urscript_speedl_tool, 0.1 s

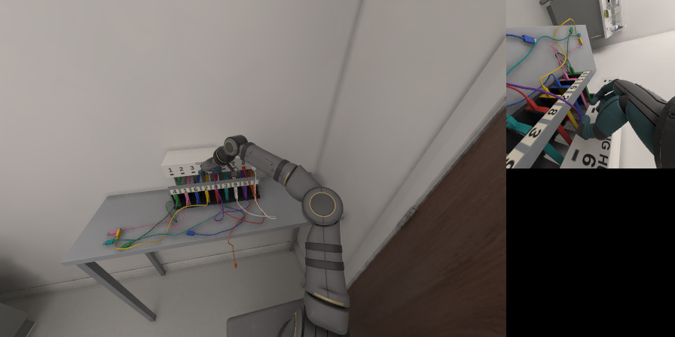R -173 434 558, -8 86 50, -99 0 -16, 14, tips 14 21 90, 14 57 91, 5 37 62. Base. Camera 1483, 0 59 81, 100 0 0

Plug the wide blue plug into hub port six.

speedl(in_tool([0.072, 0.055, -0.032, 0.09, 0.27, 1.02]), a=5)
rq_move(212)
set_thumb([0.000, 0.000, 0.000])
set_index([0.000, 0.000, 0.000])
set_middle([0.000, 0.000, 0.000])
set_base([0.000, 0.000, 0.00])
